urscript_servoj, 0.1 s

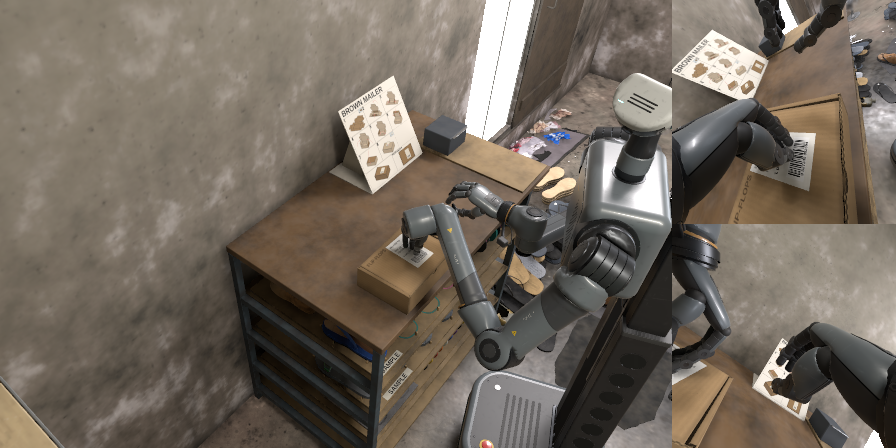R joints -16 31 -53 131 -79 -74 81, 412 -134 172, 72 -26 -64, 61 -19 77, 20, tips 17 28 123, 25 65 125, 6 65 124, -14 65 120. L joints 24 21 -34 114 48 -83 -19, 484 -12 90, 0 0 -100, -28 96 0, 2, tips 16 -38 124, 24 -56 125, 6 -57 124, -14 -58 121. Torso joints 716. Base. Camera 296 1144 1249, 26 -69 -68, -94 -35 0
servoj([-0.2735, 0.5340, -0.9210, 2.2828, -1.3811, -1.2925, 1.4060]) # right
rq_move(201) # right
set_thumb([0.017, 0.028, 0.123]) # right
set_index([0.025, 0.065, 0.125]) # right
set_middle([0.006, 0.065, 0.124]) # right
set_ring([-0.014, 0.065, 0.120]) # right
servoj([0.4220, 0.3693, -0.5955, 1.9942, 0.8383, -1.4459, -0.3236]) # left
rq_move(249) # left
set_thumb([0.016, -0.038, 0.124]) # left
set_index([0.024, -0.056, 0.125]) # left
set_middle([0.006, -0.057, 0.124]) # left
set_ring([-0.014, -0.058, 0.121]) # left
set_torso([0.716])
set_base([0.000, 0.000, 0.0000])

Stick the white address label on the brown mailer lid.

servoj([-0.2728, 0.5328, -0.9212, 2.2833, -1.3807, -1.2928, 1.4039]) # right
set_ring([-0.014, 0.064, 0.120]) # right
servoj([0.4298, 0.3779, -0.5781, 2.0119, 0.8547, -1.4666, -0.3164]) # left
rq_move(194) # left
set_thumb([0.014, -0.025, 0.123]) # left
set_index([0.026, -0.070, 0.125]) # left
set_middle([0.006, -0.070, 0.125]) # left
set_ring([-0.015, -0.067, 0.121]) # left
set_base([0.000, 0.000, -0.0001])
